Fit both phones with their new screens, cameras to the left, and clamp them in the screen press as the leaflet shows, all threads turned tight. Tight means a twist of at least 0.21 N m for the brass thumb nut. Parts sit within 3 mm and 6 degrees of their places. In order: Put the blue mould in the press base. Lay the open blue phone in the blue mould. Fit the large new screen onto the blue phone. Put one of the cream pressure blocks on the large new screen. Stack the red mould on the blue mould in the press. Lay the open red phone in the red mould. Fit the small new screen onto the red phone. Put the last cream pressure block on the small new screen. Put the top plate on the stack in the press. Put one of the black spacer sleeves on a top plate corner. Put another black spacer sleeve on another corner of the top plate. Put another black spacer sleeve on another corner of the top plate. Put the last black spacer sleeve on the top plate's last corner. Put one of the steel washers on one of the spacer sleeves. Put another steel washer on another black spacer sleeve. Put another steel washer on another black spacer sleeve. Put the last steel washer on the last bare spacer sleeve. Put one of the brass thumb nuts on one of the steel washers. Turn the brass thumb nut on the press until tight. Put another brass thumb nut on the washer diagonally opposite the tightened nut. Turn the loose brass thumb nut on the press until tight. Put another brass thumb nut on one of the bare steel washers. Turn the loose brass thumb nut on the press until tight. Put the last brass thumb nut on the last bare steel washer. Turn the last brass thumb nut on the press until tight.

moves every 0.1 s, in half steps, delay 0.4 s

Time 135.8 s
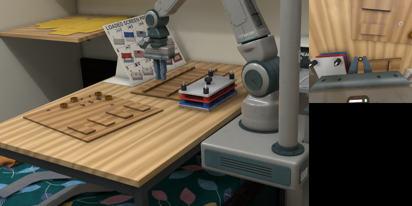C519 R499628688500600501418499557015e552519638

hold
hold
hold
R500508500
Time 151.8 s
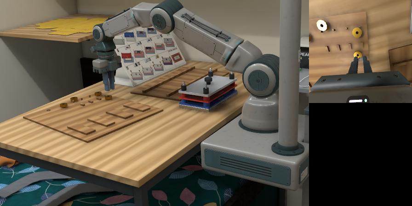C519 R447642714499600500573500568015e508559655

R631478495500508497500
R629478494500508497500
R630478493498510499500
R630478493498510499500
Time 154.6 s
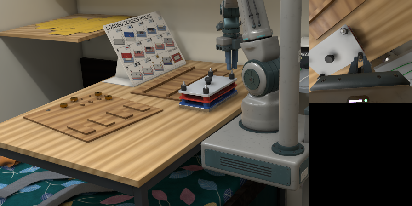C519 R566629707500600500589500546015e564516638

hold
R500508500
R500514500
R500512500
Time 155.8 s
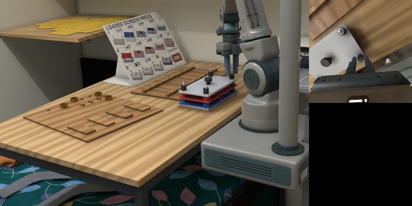C519 R566633707500600500589500545025e562517641

R442464496505494504500
R411484494508490503500
R388502494509488505500
R375512491511486506500
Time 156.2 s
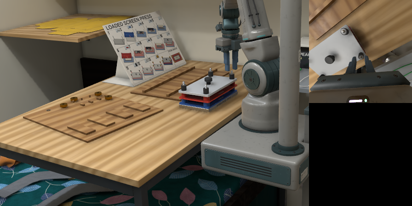C519 R563627707499600501589501546025e564516636

R373514490511486509500
R373514490511486509500
R372514491509486507500
R371514490509486507500e450514502
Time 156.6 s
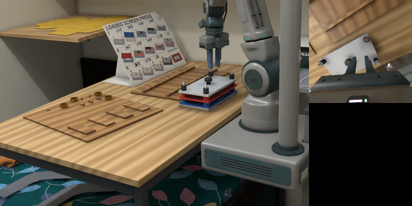C519 R545625706496600506585500552025e562515633

R372514489511486509500e449516501
R373512490511486509500e449518503
R373512490510486510500e447520507
R372514491510486510500
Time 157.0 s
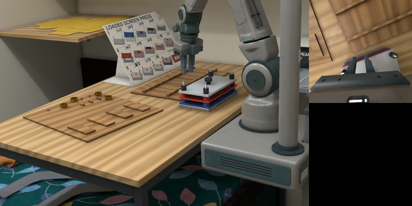C519 R518628704490599512579500561025e555517633

R373514490510486510500
R373512490510486510500
R372512489510486510500
R371512490509486512500
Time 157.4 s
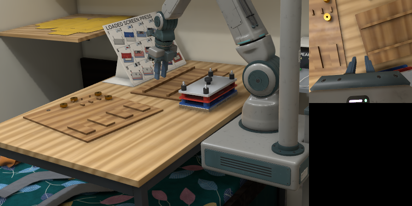C519 R492631702483597518573500568025e544520634

R372514489507486511500
R375512491507486511500
R373512490509486512500
R372512489509486512500
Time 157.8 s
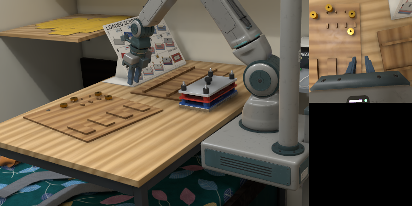C519 R465634700475594522566500575025e532527635

R372512489509484512500
R372512489507484511500
R373512490507486511500
R373512490509486512500
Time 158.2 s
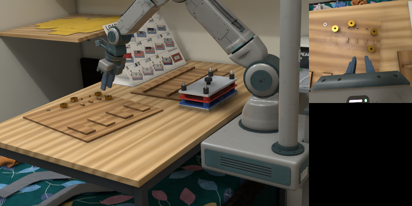C519 R438637698466591524558500581025e519536637

R375512488507486513500
R379512489506486512500
R388510491506488512500
R415508495505490509500
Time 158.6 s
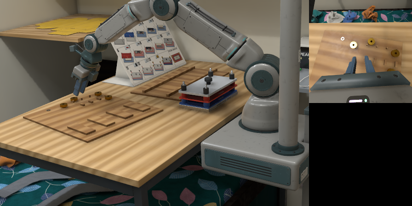C519 R412639695457587524549500587025e506549638

R445504495502494507500
R474500500
hold
R500498503502500501500
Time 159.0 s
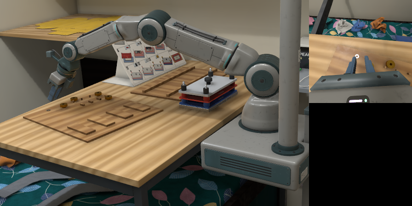C519 R387642693448582523541500591025e495569641

hold
hold
R500518500
R501532498
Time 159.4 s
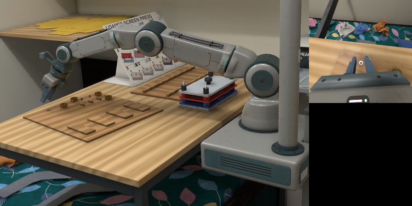C519 R382642692446581523539501592025e492578642

R500544497
R500538497
R501528498
R500516500
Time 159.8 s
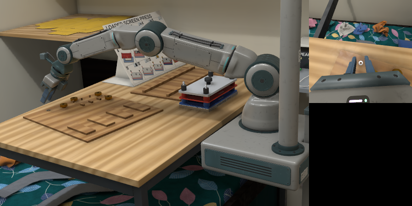C519 R382644693446581523539500592025e492578642

R500508500
hold
hold
hold
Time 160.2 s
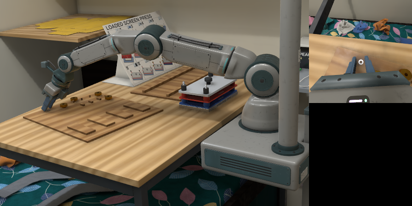C519 R382651692446581523539500592025e491581642

R502502501501500498488
hold
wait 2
R500502500
hold
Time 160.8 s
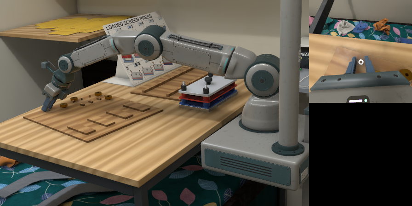C519 R382651692446581523539500592021e491582642

hold
R500502500498500499512
hold
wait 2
R500502500500500500488
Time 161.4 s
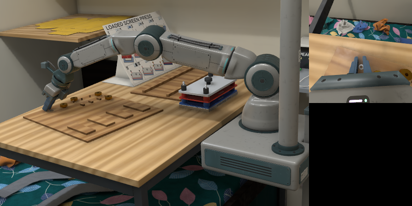C519 R382652692446581524539500592015e491582642

hold
hold
hold
hold
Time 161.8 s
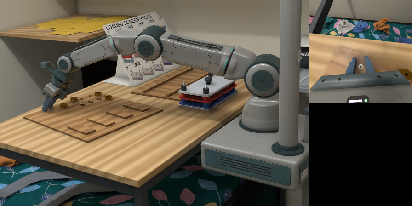C519 R382652692446581523540500592024e491582642

hold
R500502500500500500512
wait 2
R498502499
R498492499
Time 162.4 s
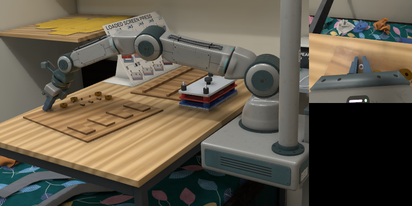C519 R382652692446581523539500592015e491582642

R498474499
R500456500
R502448501
R500460500
R500480500
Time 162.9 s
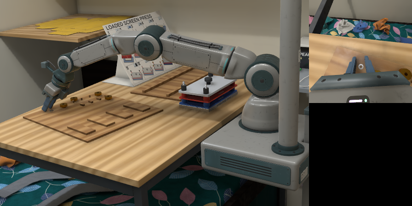C519 R382650692446581523540500592025e491581642

hold
hold
hold
R508516496
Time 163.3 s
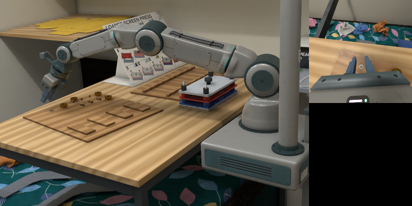C519 R382642692446581523539500592025e492578642

R516532492
R517542491
R515542494
R510534497
R503520500
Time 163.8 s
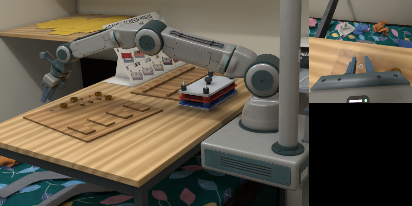C519 R383643692446581523539500592025e492577641

R500508500
hold
hold
R502504501
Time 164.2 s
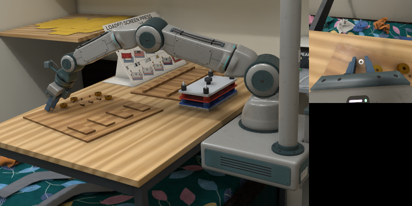C519 R386651690446581523539500592025e493575641

R503502500500500500488
hold
hold
hold
hold
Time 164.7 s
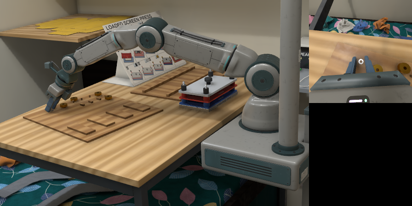C519 R386652690446581523539500592025e493575641

hold
R506480502500498500500
R515460504500496500500
R541446512500490500500
R572454518500484500500
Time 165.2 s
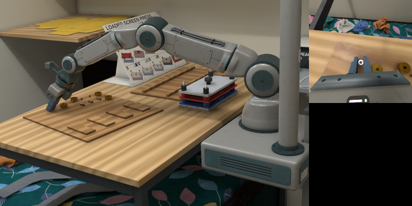C519 R386652690446581523539500592014e493574641

R600466528500478500500
R616476530498474499500
R625480529498472499500
R627480529498472499500e609440568
